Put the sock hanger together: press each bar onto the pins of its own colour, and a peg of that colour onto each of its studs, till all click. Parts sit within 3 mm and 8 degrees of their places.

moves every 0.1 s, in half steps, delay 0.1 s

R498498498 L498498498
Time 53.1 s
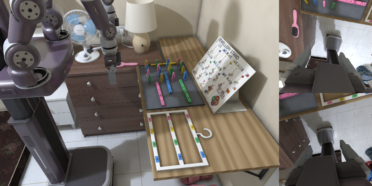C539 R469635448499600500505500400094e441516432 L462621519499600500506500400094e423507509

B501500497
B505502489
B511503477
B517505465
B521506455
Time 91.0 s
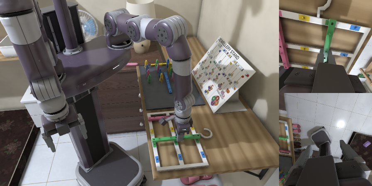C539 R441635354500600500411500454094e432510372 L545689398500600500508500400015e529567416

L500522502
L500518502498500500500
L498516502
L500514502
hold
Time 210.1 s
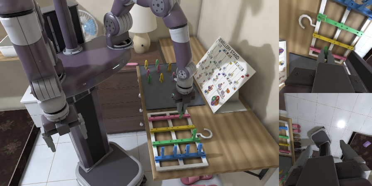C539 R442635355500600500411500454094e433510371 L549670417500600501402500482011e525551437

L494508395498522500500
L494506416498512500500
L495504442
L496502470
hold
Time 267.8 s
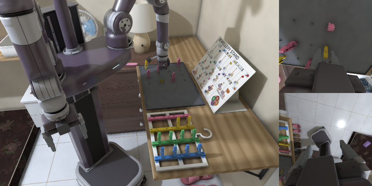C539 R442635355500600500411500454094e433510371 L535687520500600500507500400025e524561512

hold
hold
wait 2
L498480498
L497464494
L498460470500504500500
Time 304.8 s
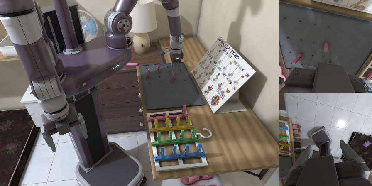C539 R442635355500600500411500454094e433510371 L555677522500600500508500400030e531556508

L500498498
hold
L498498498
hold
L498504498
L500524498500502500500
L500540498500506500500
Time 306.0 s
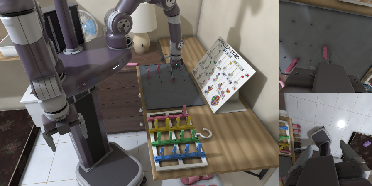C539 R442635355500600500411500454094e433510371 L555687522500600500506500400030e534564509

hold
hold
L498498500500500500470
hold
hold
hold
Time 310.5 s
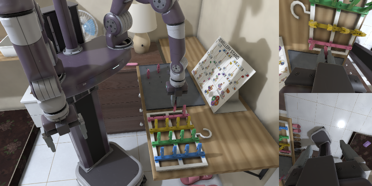C539 R442635355500600500411500454094e433510371 L544672438500600500400500491011e526548448

L499498504
hold
hold
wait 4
L498522502
L496542503
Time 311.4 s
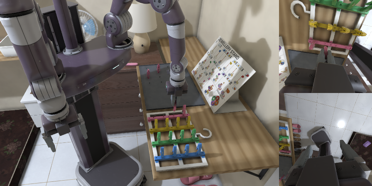C539 R442635355500600500411500454094e433510371 L544672438500600500400500491011e527550448

L496542503
L498530500
L498522500
L498518502
L496522503
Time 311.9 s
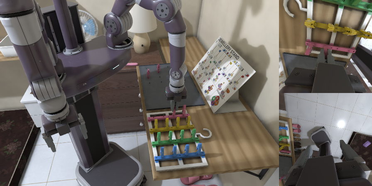C539 R441635355500600500411500454094e433510371 L544681438500600500400500491011e529556447

L496526503
L498526502
L498516502
L496510503
L496502503500500500500
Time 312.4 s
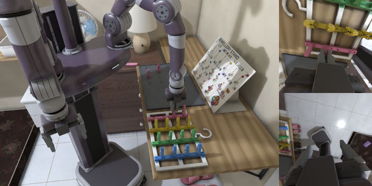C539 R441635355500600500411500454094e433510370 L544682438500600500400500491011e530558446

L496500503
hold
hold
L496500503500500500519
hold
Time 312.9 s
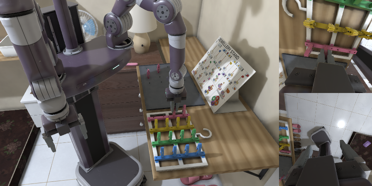C539 R442635355500600500411500454094e433510371 L544682438500600500400500491011e529557446

hold
hold
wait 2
L498494502
L498480511
L497466525500498500500
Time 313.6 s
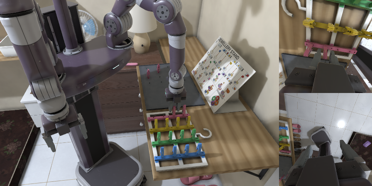C539 R442635355500600500411500454094e433510371 L544682439500600500400500491030e529556447

L495464556500490500500
L492472585500480500500
L489482600500470500500e502478573
Re500500498 L489490602500464500500e492490575
L490498596502462500500e492498573
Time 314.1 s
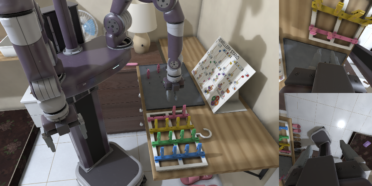C539 R442635355500600500411500454094e433510371 L542675457500600499403500475030e528549463

Re500500500 L489500590502462500500e489502567
L488502584502462502500e492504563
L491500581500462500500e494502562
L491502579500464500500e497502560
L493502579500462500500e496502562
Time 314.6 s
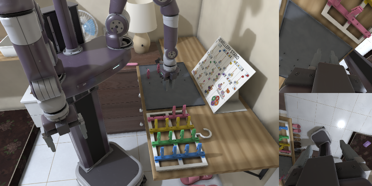C539 R442635355500600500411500454094e433510371 L540675476500600500415500447030e527549476

L491502577502462500500e497504560
Re500500498 L491502577502462500500e495504556
L490502575502462500500
L492502575500462500500
L492502575500464500500
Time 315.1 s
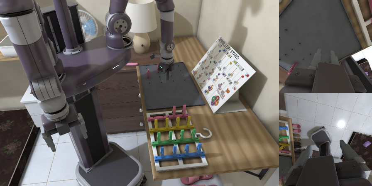C539 R442635355500600500411500454094e433510371 L538676497501600500440500420030e524550494

L491502577500462502500
L489502578502462502500
L491500579502462500500
L491500581502462500500
L490502583502462500500
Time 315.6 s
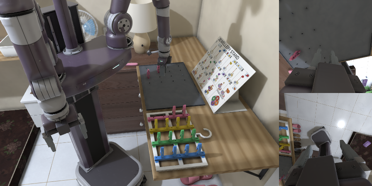C539 R442635355500600500411500454094e433510371 L536676517500600499470499405030e520552508

L489502590502462502500
L490502594500464502500
L489502600500464500500
L488502598502468500500
L491500579502480500500
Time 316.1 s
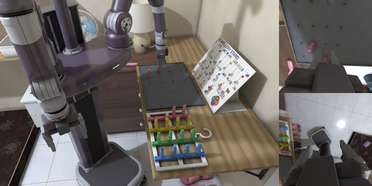C539 R442635355500600500411500454094e433510371 L533677538500600499499499400030e516555519

L494500554502490502500
L497500529
hold
hold
hold
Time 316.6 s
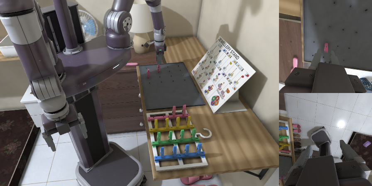C539 R442635355500600500411500454094e433510371 L532677551500600500509500400030e514558525

hold
hold
L498498498
L499498496
hold
hold
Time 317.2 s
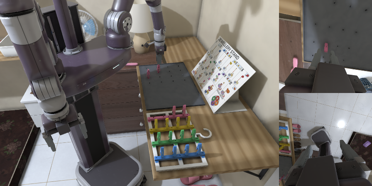C539 R442635355500600500411500454094e433510371 L532677550500600500509500400030e514558525

hold
L497520496500504500500
L499540494
L499546494
L500536498
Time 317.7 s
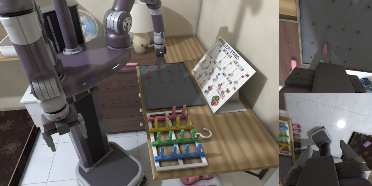C539 R442635355500600500411500454094e433510371 L532684550499600500507500400030e516564526

L498520500
L498506498500502498500
hold
hold
hold
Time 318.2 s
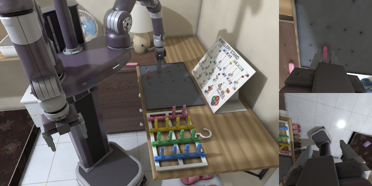C539 R442635355500600500411500454094e433510371 L532687550500600500506500400030e516566526

hold
L500498500502500500470
hold
L498498498
hold
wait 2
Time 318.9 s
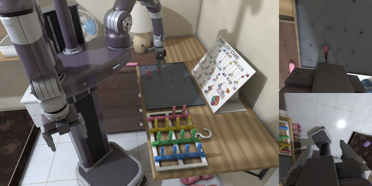C539 R442635355500600500411500454094e433510371 L532687550500600501506501400011e516566526

L498480498
L499464494
L504458469498504500500
L511464439498510500500
L518472413500520500500
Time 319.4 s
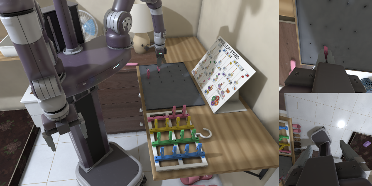C539 R441635355500600500411500454094e433510371 L533680546500600500504500400011e515561524

L521480400500530500500
L521486398498536500500
L517488401498538500500
L514490406498540500500
L513492412498538498500
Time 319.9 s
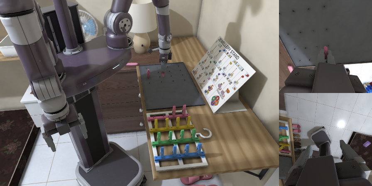C539 R442635355500600500411500454094e433510371 L538676519500600501472501404011e522552507

L512492414498538498500
L510492417500540500500
L507492419500540500500
L505492420498538498500
L500492418498538498500e505492444
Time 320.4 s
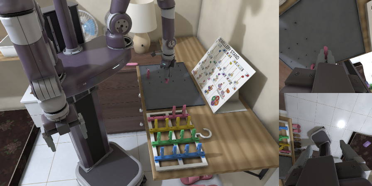C539 R442635355500600500411500454094e433510371 L541674498500600501442501419011e526549492

L499492419498538500500e501494443
L495492420500538500500e499494441
L493492420500538500500e496492440
L488492419498540500500e492494438
L484492416498540500500e490494439
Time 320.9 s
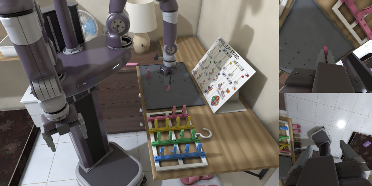C539 R442635355500600500411500454094e433510370 L540672479500600501420501440011e526547480

L482492416498538500500
L479492412500538500500
L478492408500538500500
L477494401498538500500
L474496397498536500500
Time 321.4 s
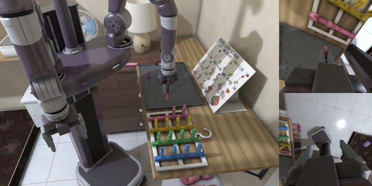C539 R442635355500600500411500454094e433510370 L535670454500600500403500474011e522545459

L474500399498534500500
L480506420498522500500
L486510448498512500500
L493508473
hold
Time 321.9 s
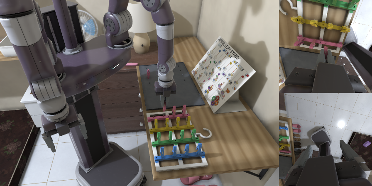C539 R441635354500600500411500454094e433510370 L530672437500600500400500491011e518547446

hold
hold
hold
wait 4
L499498504
hold
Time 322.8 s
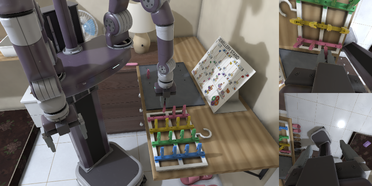C539 R442635354500600500411500454094e433510370 L530672437500600500400500491011e518547446

hold
hold
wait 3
L499522504
L499542504
L496542503
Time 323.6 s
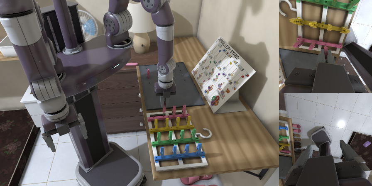C539 R441635355500600500411500454094e433510370 L530675437500600500400500491011e519551445

L498528502
L498522502
L498520502
L496520503
L498522502
